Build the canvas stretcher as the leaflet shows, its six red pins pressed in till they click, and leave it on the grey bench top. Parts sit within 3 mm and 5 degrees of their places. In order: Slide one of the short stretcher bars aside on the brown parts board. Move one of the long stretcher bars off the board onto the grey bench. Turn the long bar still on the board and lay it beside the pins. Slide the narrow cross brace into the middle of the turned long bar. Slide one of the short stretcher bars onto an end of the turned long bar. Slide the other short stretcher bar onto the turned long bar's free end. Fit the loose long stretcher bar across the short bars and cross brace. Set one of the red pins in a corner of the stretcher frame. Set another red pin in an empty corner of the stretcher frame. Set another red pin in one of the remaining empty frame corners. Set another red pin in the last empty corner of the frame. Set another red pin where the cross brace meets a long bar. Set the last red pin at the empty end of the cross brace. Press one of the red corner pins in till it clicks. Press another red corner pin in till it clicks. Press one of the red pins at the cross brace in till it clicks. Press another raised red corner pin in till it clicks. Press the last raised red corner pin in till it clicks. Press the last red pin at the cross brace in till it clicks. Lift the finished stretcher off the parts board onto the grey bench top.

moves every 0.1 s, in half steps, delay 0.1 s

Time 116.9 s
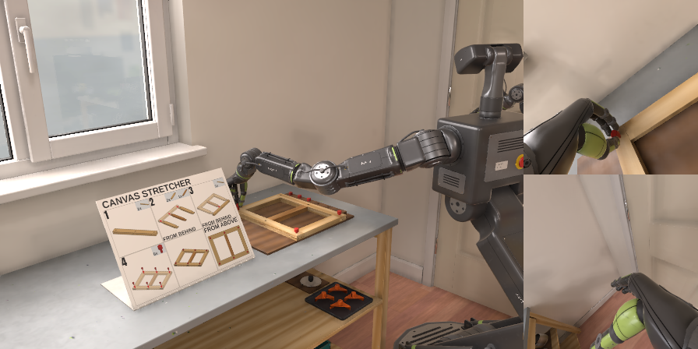C519 R710620749421561503518520596096t515488623i521606624m504606625r487607622l472604602e779645688 L472680684500600499566500425006t515465624i525443626m506444625r490457556l478458551e547636621

L503516499
L503516499
L501516498
L501514498
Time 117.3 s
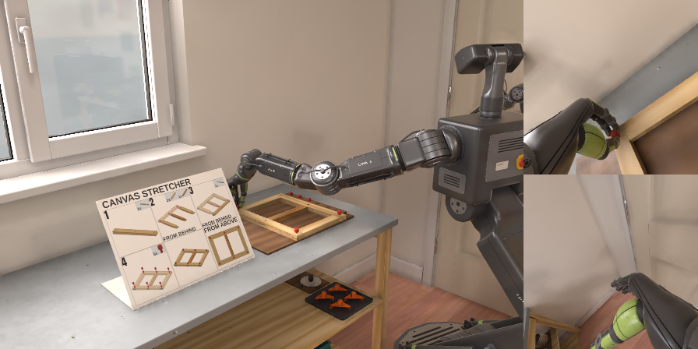C519 R711620749420561503518520596096t515488623i521606624m504606625r487607622l472604602e779645688 L473681685499600500566501425006t515465624i525443625m506444625r490457556l478458551e547637621

L500504500
L501498498
hold
hold
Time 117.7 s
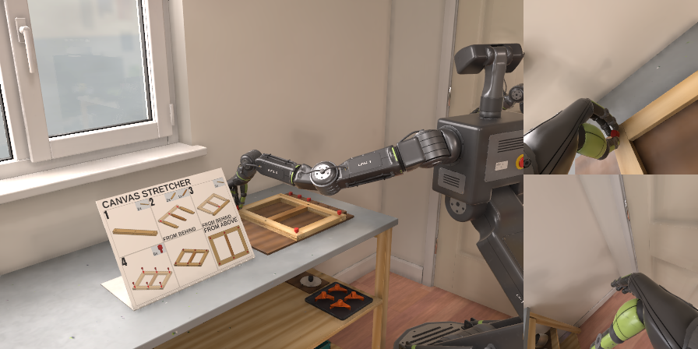C519 R710620749421561503518520596096t515488623i521606624m504606625r487607622l472604602e779645688 L473682684500600499566500425006t515465624i525443625m506444625r490457556l478458551e547637621

hold
Lt502493498i498505499m500503499
L500498500500498500500t500501500i500501500m500501500
Lt500502500i500498500m500498500
L501500498500500500500t500504500i500496500m500496500
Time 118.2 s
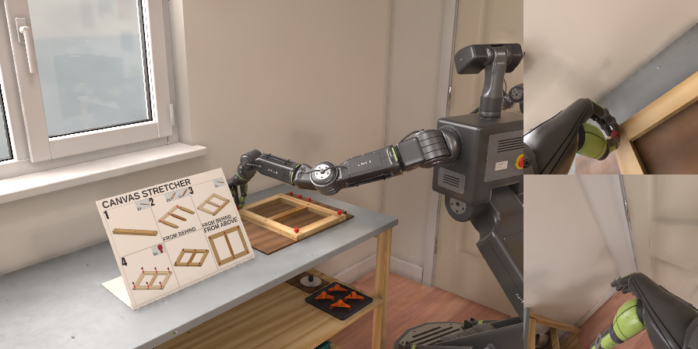C519 R710620749421561503518520596096t515488623i521606624m504606625r487607622l472604602e779645688 L472682685500600499567500425009t515467625i525442626m506444626r490457556l478458551e547637621

L501498498500502500500t500508500i500490500m500488500r500501502l500501501
Lt500508500i500490499m500487500r500503503l500502505
Lt500504500i499494500m500492500r500502506l500501504
L502496501i499499500m500498500r500501504l501502504
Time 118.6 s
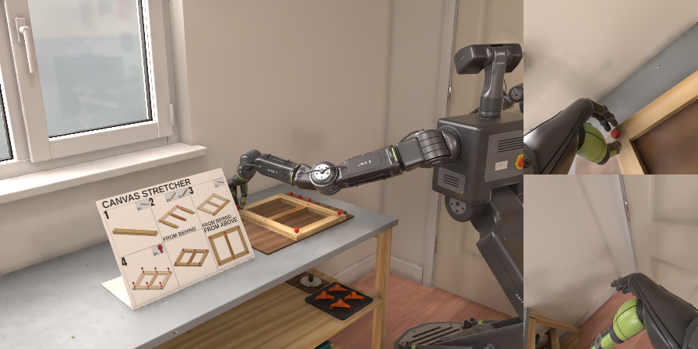C519 R710620749421561503518520596096t515488623i521606624m504606625r487607622l472604602e779645688 L472682684500600499566500425027t515474625i525433625m506432625r490459558l478460553e547637621

L504488500m500501500l501501504
L510478502r500499504l501501504
L528468506l500499503
L553462512r500500502l500500502
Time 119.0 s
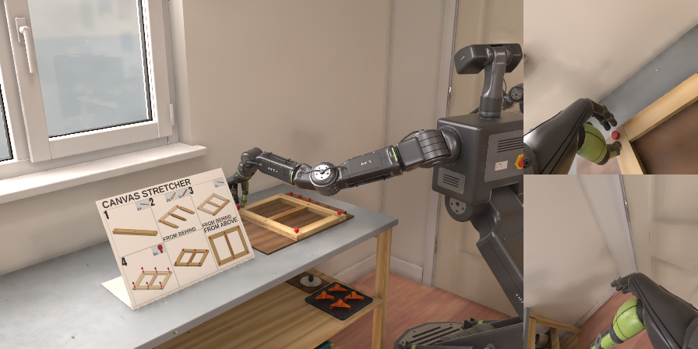C519 R710620749421561503518520596096t515488623i521606624m504606625r487607622l472604602e779645688 L474679685500600499566500425026t515474624i524433626m506432625r490459563l479461558e547637620

L581468518r500500502
L602478524r500501501
L615490529
L619496530e507520477
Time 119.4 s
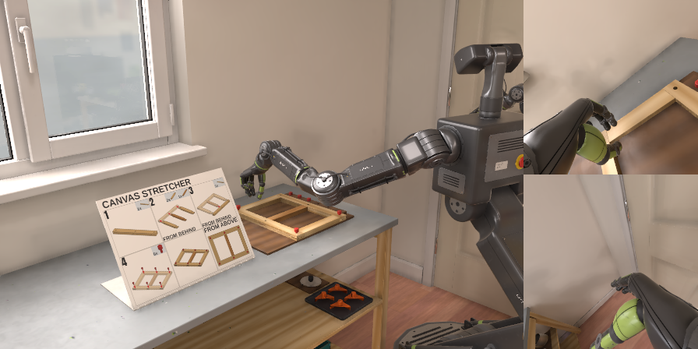C519 R710620749421561503518520596096t515488623i521606624m504606625r487607622l472604602e779645688 L492673690499600499566500425026t515474624i524433626m506432625r490459566l478461560e547642611

L616498531
L616500531
L616502531
L613504528
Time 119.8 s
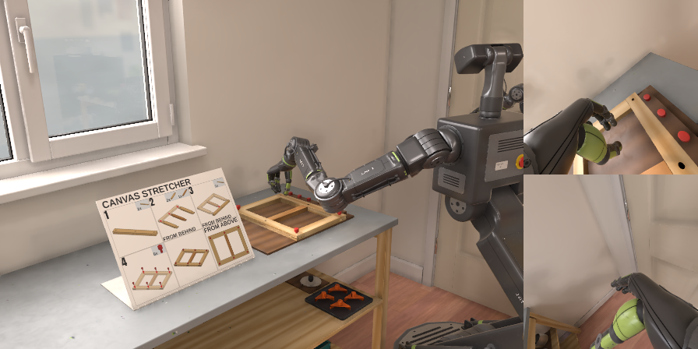C519 R710620749421561503518520596096t515488623i521606624m504606625r487607622l472604602e779645688 L517673697499600499566500425026t515474624i524433626m506432625r490460566l478461560e549646608

L602508526
L586512522501500498500
L560512516
L537510510
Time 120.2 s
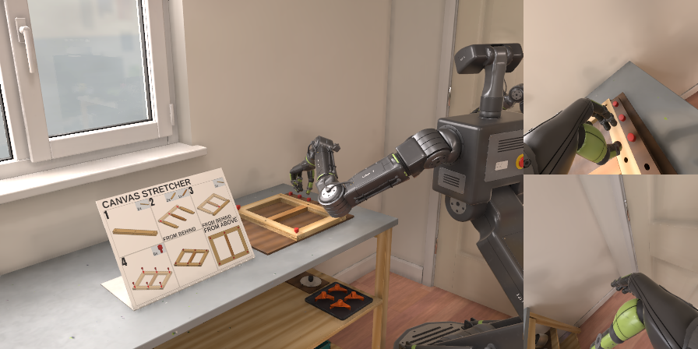C519 R710620749421561503518520596096t515488623i521606624m504606625r487607622l472604602e779645688 L537675703499600500566500425026t515474624i524433626m506432625r490460566l478461560e553652612

L518506505
hold
hold
hold
hold
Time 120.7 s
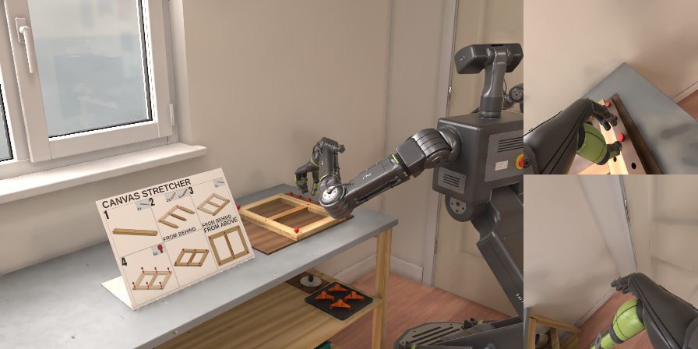C519 R710620749421561503518520596096t515488623i521606624m504606625r487607622l472604602e779645688 L541677704500600500566500425026t515474624i524433626m506432625r490460566l478461560e555654614

hold
L499498497
hold
L499500497
L498500499
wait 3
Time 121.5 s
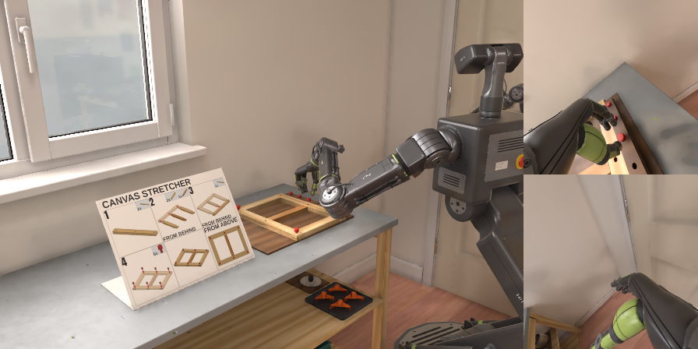C519 R710620749421561503518520596096t515488623i521606624m504606625r487607622l472604602e779645688 L540677704500600500566500425026t515474624i524433626m506432625r490460566l478461560e554654614

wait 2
L501504498
L501512498
L501522498
L500526500
L500522500
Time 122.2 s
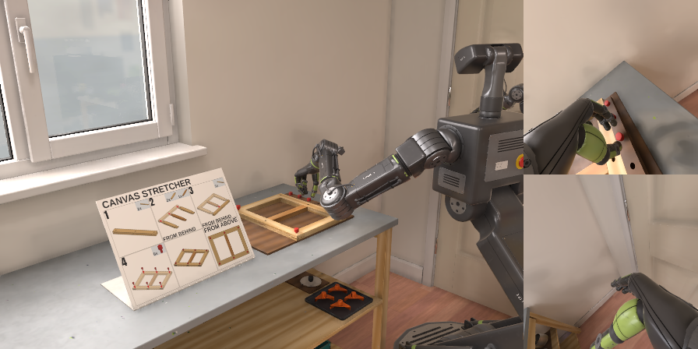C519 R710620749421561503518520596096t515488623i521606624m504606625r487607622l472604602e779645688 L540680704500600500566500425026t515474624i524433626m506432625r490460566l478461560e555655613

L501514498
hold
hold
hold
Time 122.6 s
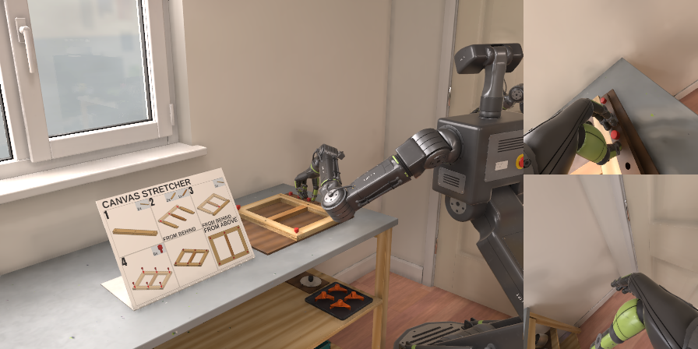C519 R710620749421561503518520596096t515488623i521606624m504606625r487607622l472604602e779645688 L541683704500600499566500425026t515474624i524433626m506432625r490460566l478461560e556656613

L498498499500498500500t500495500i500506500m500505500
hold
Lt500495500i500506500m500505500
Lt500495500i500506500m500505500
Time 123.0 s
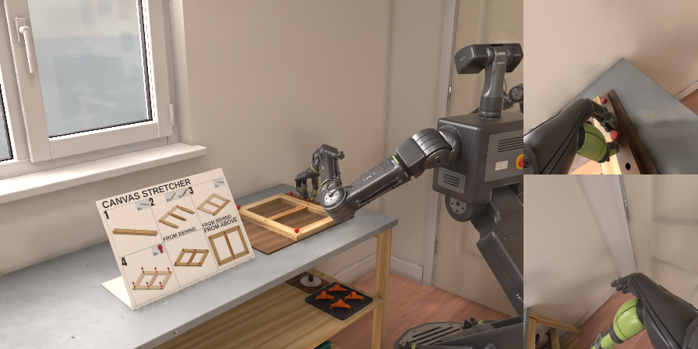C519 R710620749421561503518520596096t515488623i521606624m504606625r487607622l472604602e779645688 L540683704500600499567500426018t515470625i524438626m506436625r490460566l478461560e556656613

Lt500495500i500506500m500505500
Lt500495500i500506500m500505500
Lt500501500i500502500m500505500
Li500501499m500505500
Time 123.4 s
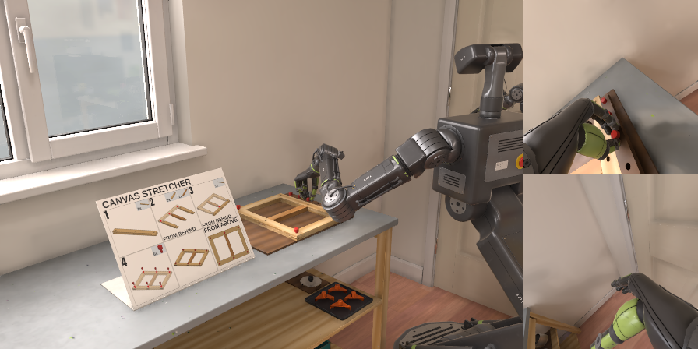C519 R710620749421561503518520596096t515488623i521606624m504606625r487607622l472604602e779645688 L540683704500600499567500426010t515467625i524442627m506442626r490460566l478461560e556656613

Lm500505500
Lm500506499
L501492498t501491498i499505499m500501499
L501482498t501487497i499506499m500502498r500500497l501499498
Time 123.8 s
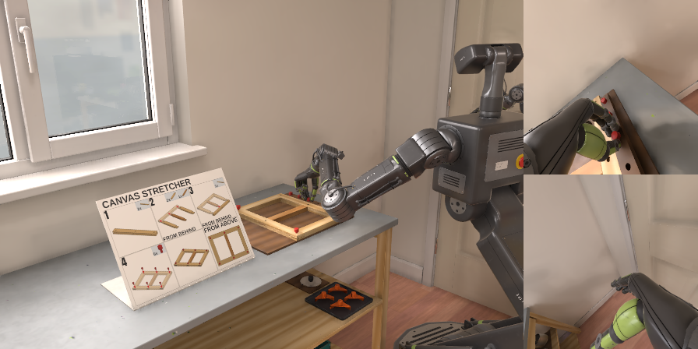C519 R710620749421561503518520596096t515488623i521606624m504606625r487607622l472604602e779645688 L540683704500600499567500426010t515470625i524443625m506446626r490460566l478461560e556656613

L500472500t500488497m500501498
L498468499i499506498m500504498r500500497l501500497
L493472502500502500500t501489497i498508497m500505497r500500497l501500497
L484478509
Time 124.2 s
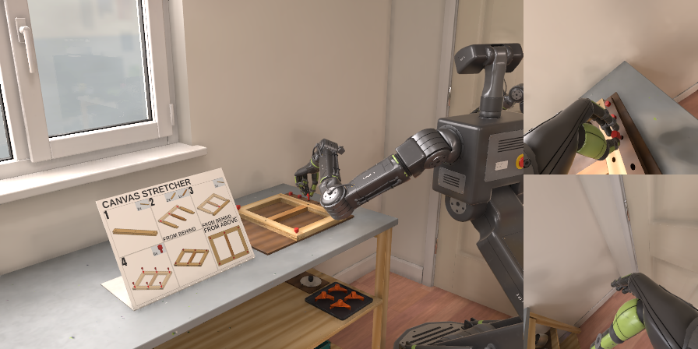C519 R710620749421561503518520596096t515488623i521606624m504606625r487607622l472604602e779645688 L540677704500600500566500425007t514467625i525444626m506445625r490460562l479461556e555654614

L464478523r500500497l500500498
L443478536r500500497l500500498
L426484549
L417492556t502488496r500499498l500499498
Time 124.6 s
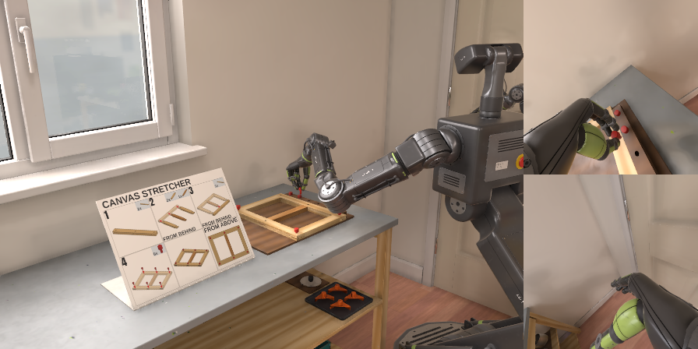C519 R710620749421561503518520596096t515488623i521606624m504606625r487607622l472604602e779645688 L531673710500600499566499425007t514467625i524444626m506445625r490460559l479461554e554651619

L418504552t503487496i498508497m500505498r500499498l500499498
L427512545t503485495m500506497
L449518532i498509496r499499499l500499499
L470520518m499506497l500499499
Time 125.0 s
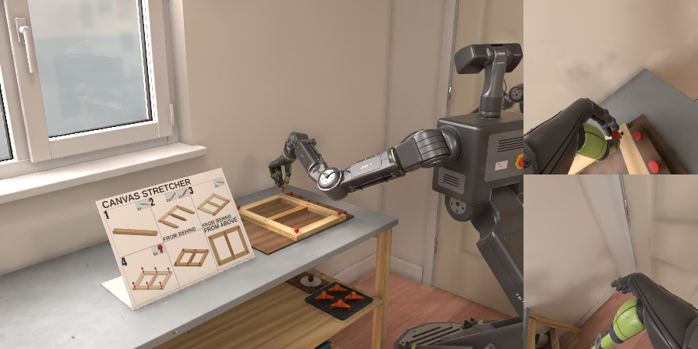C519 R710621749421561503518520596096t515488623i521606624m504606625r487607622l472604602e779645688 L514675721501600499566499425007t515466624i524443626m507445625r491459557l479460552e555645632

L485516507r499499499
L495510502t502487496i498508497m499505498r500498499l500499499
Lt502490497m500504498
hold
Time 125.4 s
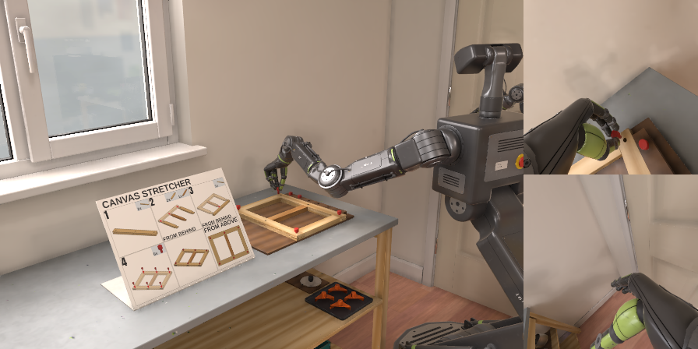C519 R710620749421561503518520596096t515488623i521606624m504606625r487607622l472604602e779645688 L512678723500600499566499425007t515466624i525443626m506446625r490458556l478458551e556644636

hold
Lt502489497m500503499
hold
hold
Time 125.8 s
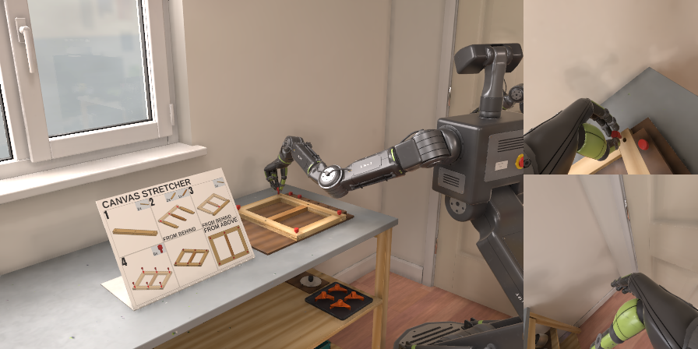C519 R710620749421561503518520596096t515488623i521606624m504606625r487607622l472604602e779645688 L512678723500600499566500425007t515467624i525444625m506445625r490457556l478458551e556645636

hold
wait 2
L504500495
L509500493
L509498493
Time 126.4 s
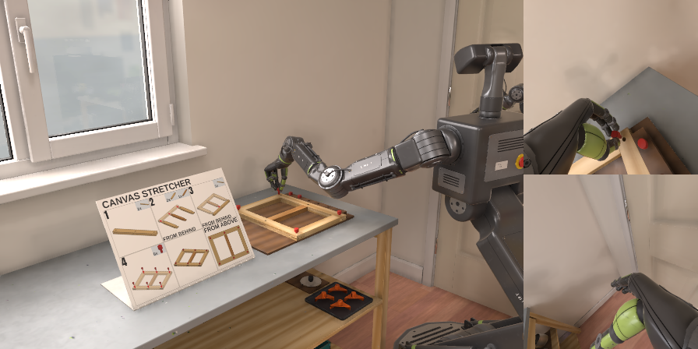C519 R710620749421561503518520596096t515488623i521606624m504606625r487607622l472604602e779645688 L513679722500600499566500425007t515467624i525444625m506445625r490457556l478458551e556645635

L508498497
hold
L503502499
L501504498
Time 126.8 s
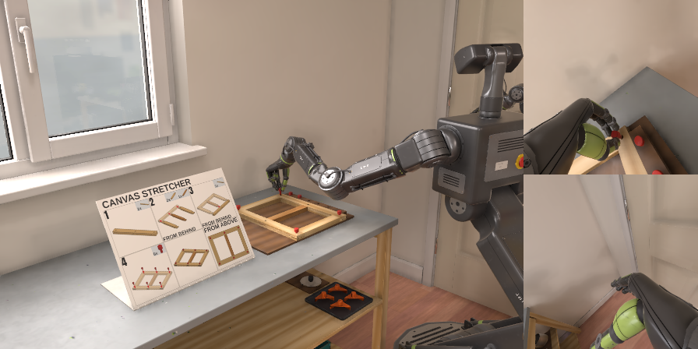C519 R710621749421561503518520596096t515488623i521606624m504606625r487607622l472604602e779645688 L514679722500600499566500425007t515467624i525444625m506445625r490457556l478458551e556646634

L501506498
L499506497
L499506497
L501504498
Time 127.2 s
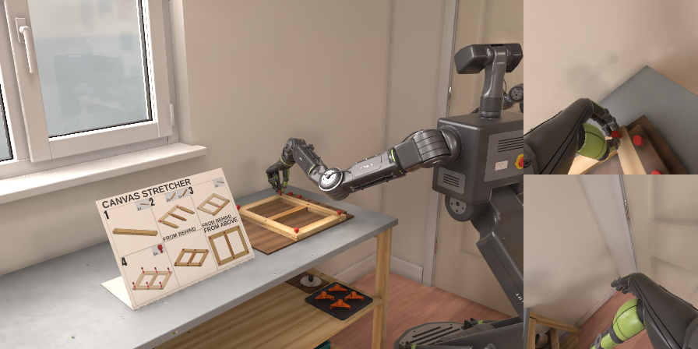C519 R710620749421561503518520596096t515488623i521606624m504606625r487607622l472604602e779645688 L513680722500600499566500425007t515467624i525444625m506445625r490457556l478458551e556646634

L501502498
Lt502488497i497509497m500504498
Lt503486496m500505498
Lt503485495i497510496
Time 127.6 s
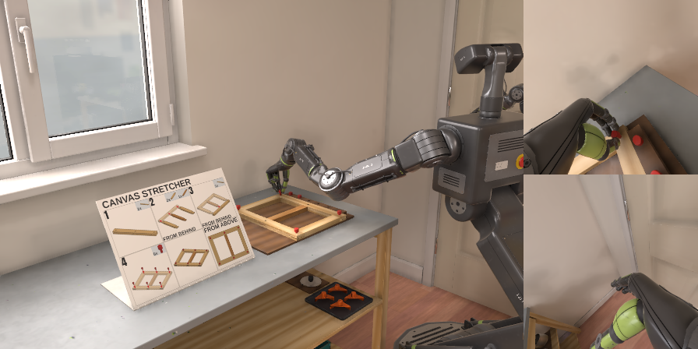C519 R710620749421561503518520596096t515488623i521606624m504606625r487607622l472604602e779645688 L514681722500600500566500425007t515467625i524444626m506445625r490457556l478458551e557647634

L499508497
L499514497i498511496
L501518498
L501518498
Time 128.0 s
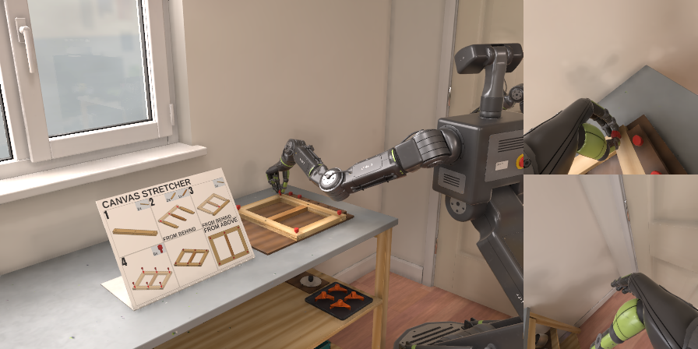C519 R710620749420561503518520596096t515488623i521606624m504606625r487607622l472604602e779645688 L513681722500600500566500425006t515466624i524443626m507446625r490457556l478458551e557647634

L499514497
hold
L500506496
L499502497
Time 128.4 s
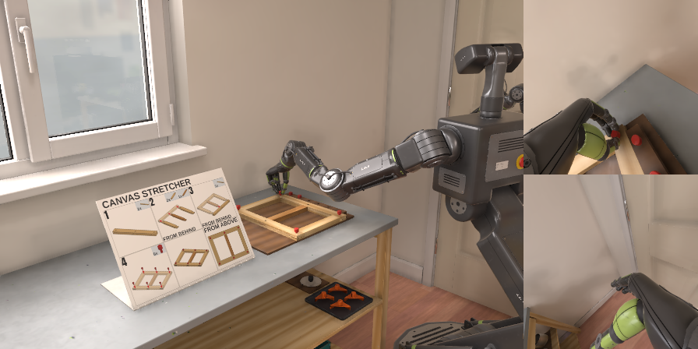C519 R711620749420561503518520596096t515488623i521606624m504606625r487607622l472604602e779645688 L514682722500600500566500425006t515466624i525444626m507446625r490457556l478458551e557647634

L499500497
hold
hold
L501500498500498500500t501493498i498505498m499502499
Lt500501500i500501500m500501500
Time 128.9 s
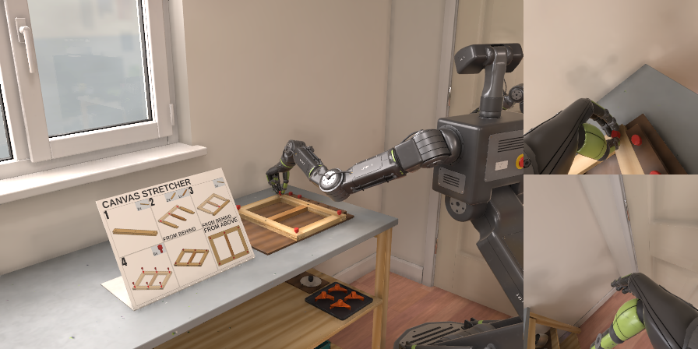C519 R710620749421561503518520596096t515488623i521606624m504606625r487607622l472604602e779645688 L514682722500600500566500425006t515466624i525444626m507446625r490457556l478458551e557647634

Lt500502500i500498500m500498500
Lt500504500i500496500m501495500
Lt500509500i500488500m500486500r500501502l500501501
L499498497500502500500i500488499m500485500r500503503l501503503
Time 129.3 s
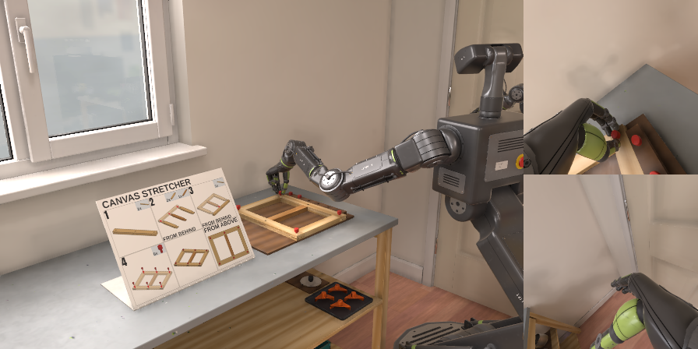C519 R710620749421561503518520596096t515488623i521606624m504606625r487607622l472604602e779645688 L514682722500600499567500426013t515470624i525441626m507443625r490457556l478458551e557647634

Lt500503500i499493500m500491500r500501505l500501504
L499494497t500499500i499499500m500498500r500501503l501502504
L503488497r500499505l501501506
L508478495r500501505
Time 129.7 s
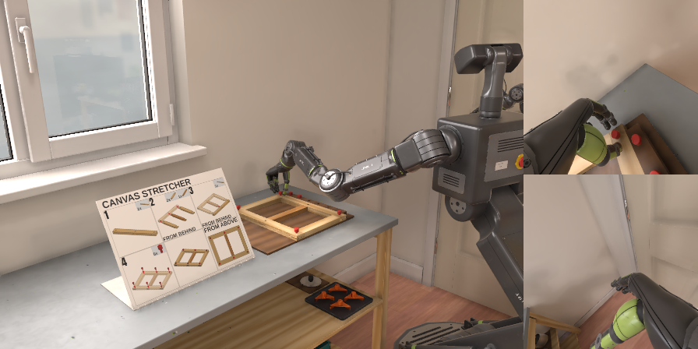C519 R710620749421561503518520596096t515488623i521606624m504606625r487607622l472604602e779645688 L513682722500600499566500425029t515475624i524431626m507431625r490459560l478460555e557647634

L526464487m500501500r500501505e489496483
L547460477e487502472
L566476467
L576496463
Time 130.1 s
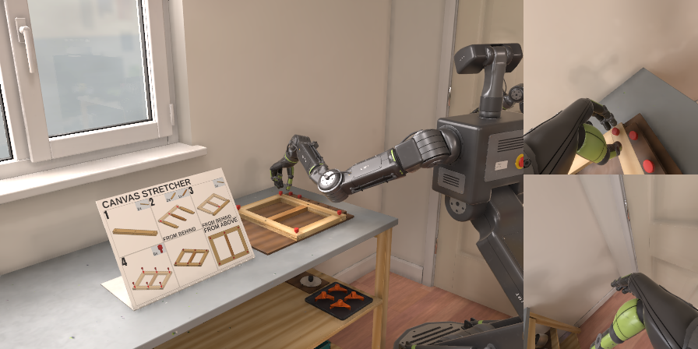C519 R710621749421561503518520596096t515488623i521606624m504606625r487607622l472604602e779645688 L519676719499600500566500425026t515474624i524432626m507432625r490460566l479461559e555647630

L561508470
L538512480
L517508489
hold
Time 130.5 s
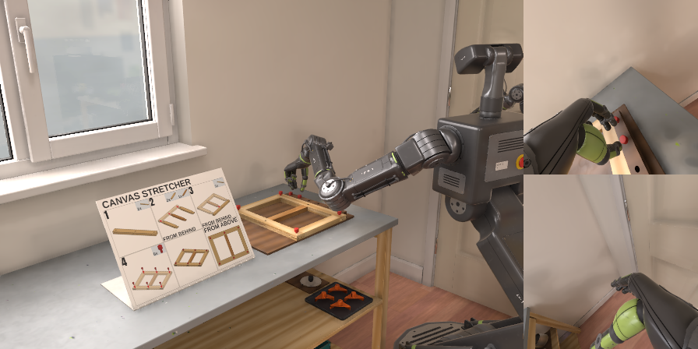C519 R710620749421561503518520596096t515488623i521606624m504606625r487607622l472604602e779645688 L532677714499600500566500425026t515474624i524432626m507433625r490460566l479461559e555652623

hold
hold
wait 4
L501504498
L501512498
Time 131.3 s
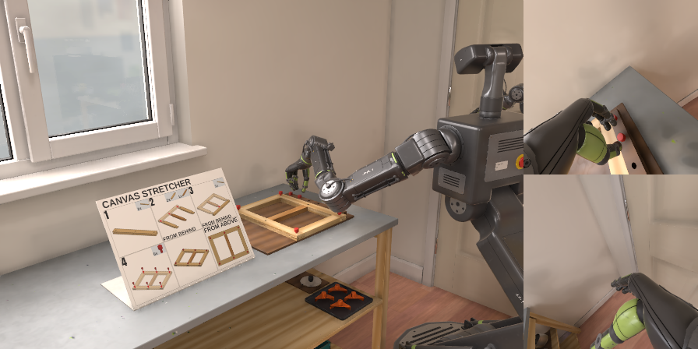C519 R710620749421561503518520596096t515488623i521606624m504606625r487607622l472604602e779645688 L532677713500600499566500425026t515474624i524432626m507433625r490460566l479461559e555652623

L500522500
L500524500
L501522498
L499514497500498500500
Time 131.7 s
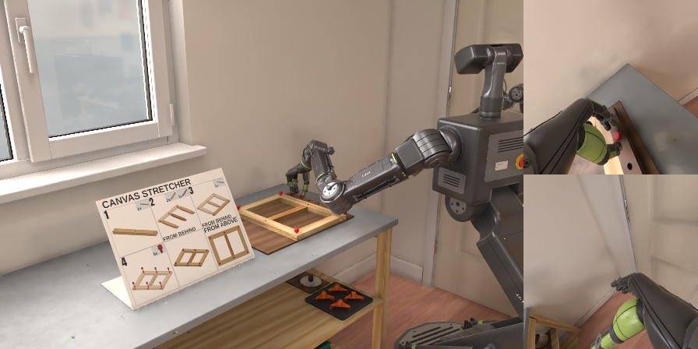C519 R710620749421561503518520596096t515488623i521606624m504606625r487607622l472604602e779645688 L532682714500600499566500425026t515474624i524432626m507433625r490460566l479461559e556653622

L499506497
hold
hold
Lt500495500i500506500m500505500
hold
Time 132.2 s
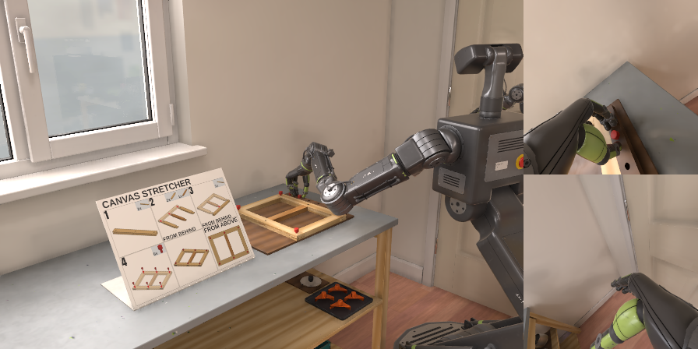C519 R710620749421561503518520596096t515488623i521606624m504606625r487607622l472604602e779645688 L532683713500600499567500426026t515474624i524433626m507433625r490460566l479461559e556654622

Lt500495500i500506500m500505500
Lt500495500i500506500m500505500
Lt500496500i500506500m500505500
Lt500495500i500506500m500505500
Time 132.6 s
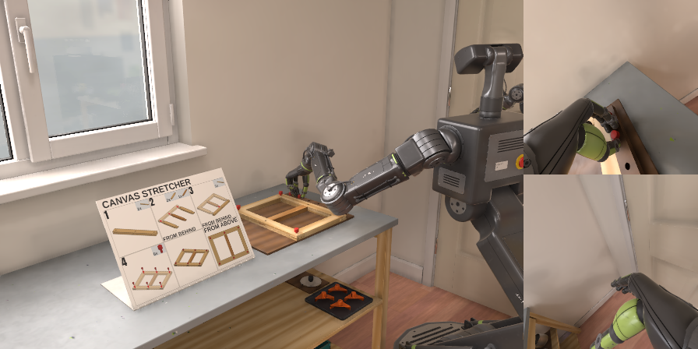C519 R710620749421561503518520596096t515488623i521606624m504606625r487607622l472604602e779645688 L532683713500600499567500426014t515469624i524439626m507438625r490460566l479461559e556654622

Lt500500499i500503500m500505500
Li500501499m500505500
Lt501494498i499505498m499502499
L500498500t501487497i499506498m499502498r500500498l500499498
